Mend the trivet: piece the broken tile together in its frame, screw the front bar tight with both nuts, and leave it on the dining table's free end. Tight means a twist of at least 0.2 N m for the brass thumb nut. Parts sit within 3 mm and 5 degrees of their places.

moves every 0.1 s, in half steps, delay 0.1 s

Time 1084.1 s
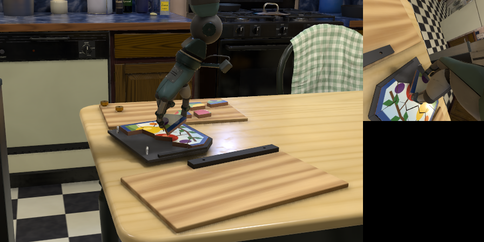C517 R499592544501596529414515451035t515512624i515579625m506545563e500451543

R481532474474540519500
R490522487483524512500
R495512494491512507500
hold
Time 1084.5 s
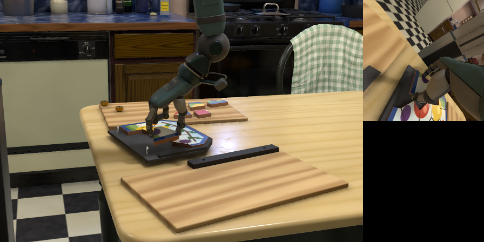C517 R496597539495599515405500470035t515512624i515579625m506545563e501460541

R502500502
hold
hold
hold
R498502502500500498500
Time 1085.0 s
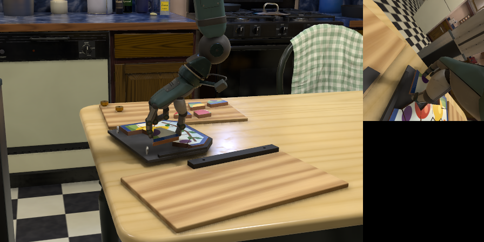C517 R496597539495599515405500470035t515512624i515579625m506545563e501460541

R496506502
R496514504
R498524504498500500500
R498530502
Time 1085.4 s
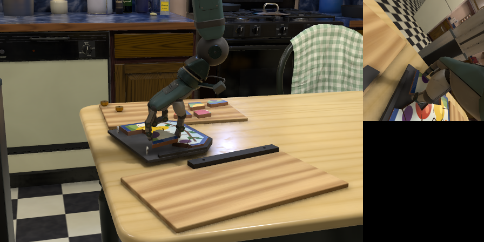C517 R496600540495599514405500470035t515512624i515579625m506545563e501463542

R500528500t501511499i501490499
R500520500t500504500i500497500
R500512500t500499500i500501500
R500506500t500497500i500503500
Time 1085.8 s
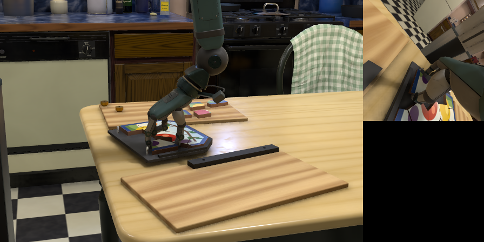C517 R495605540495599514405500470036t515511625i515581626m506545563e500468543

Rt500496500i500504500
hold
Rt500499500m500499504
R500496498m500498507
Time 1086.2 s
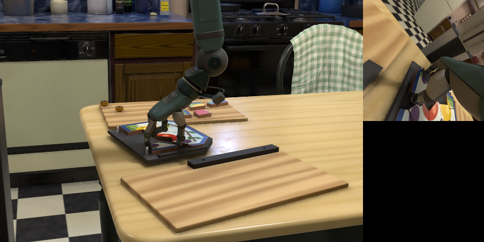C517 R496605540496599514405500470041t515508625i515584626m506544564e500468543

R500492498m500498507
R500484500500500498500m500500506
R498478500499500492500m500501505
R492480503500502480500
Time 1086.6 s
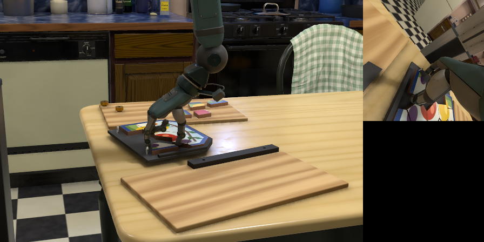C517 R496602540498599514405502470041t515508624i515584626m506543572e501464543

R491486505501502470500
R492496503501502474500
R496508502500502484500
R498514500
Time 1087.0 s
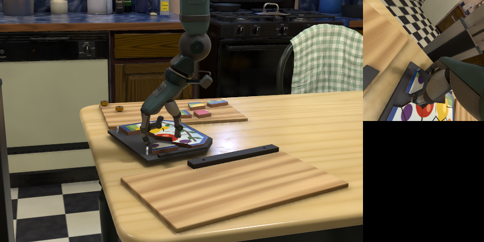C517 R495601541516598514406519472041t515508624i515584626m506544574e500457544

R498514500
R498510500
R500504500
hold
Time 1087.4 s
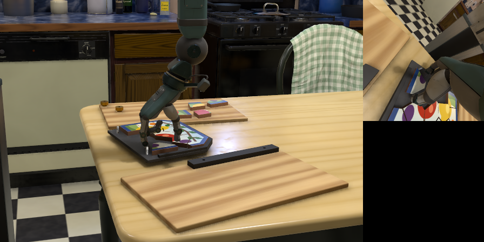C517 R495604541516598514406520472041t515508624i515584626m506544574e501459544

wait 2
R502500498
R504500498
R506500497500502500500
R506500497
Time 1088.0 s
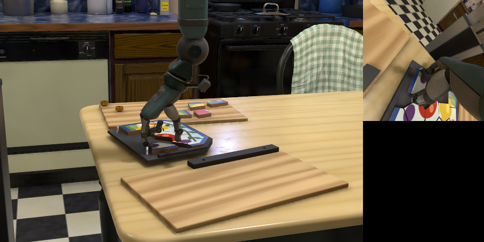C517 R495604541516598514406520472041t515508624i515584626m506544574e501459543

R510500499
R514500500
R520498502
R523498503
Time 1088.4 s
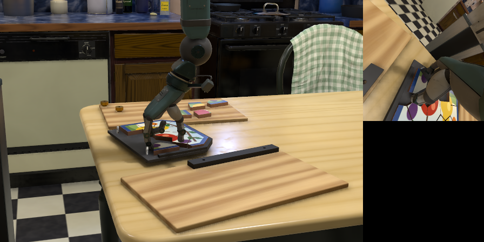C517 R498604541516598514406519473041t515508624i515585626m506544574e501459543

R525500505
R523500503
R518500502
R512500501
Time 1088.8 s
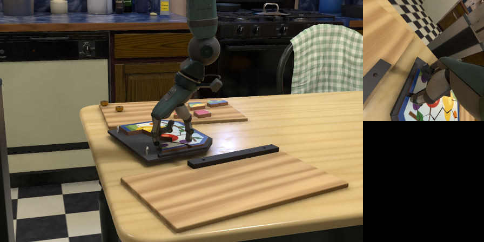C517 R503603541516598514406519473041t515508624i515585626m506544574e501460543

hold
hold
hold
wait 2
R500492502
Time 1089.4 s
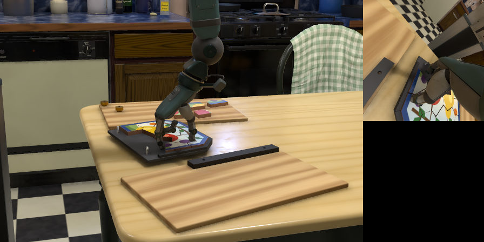C517 R504603541516598514406520473041t515508624i515585626m506544574e501460543

R500480502500498498500
R501460506504492496500
R503448512507484493500t500494500i500507500
R510454533514464484500t500493500i500508500
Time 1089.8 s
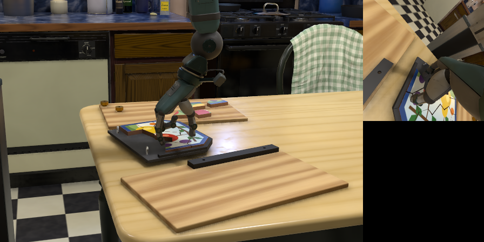C517 R504597543518597516407522469041t515508624i515585626m506544574e500452544

R517470558521442475500t500494500
R526488584523426471500
R534498603523416469500
R537502613521414469500
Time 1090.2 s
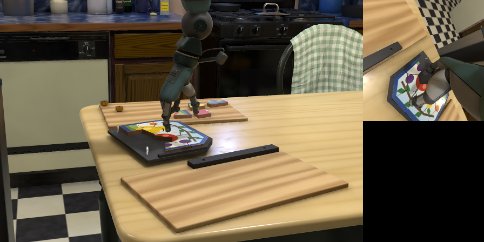C517 R508592558522589540435544438052t515501625i515593626m506544574e497445556

R539502616518414468500
R542502618517416468500
R542502618514418466500
R542502620512418464500
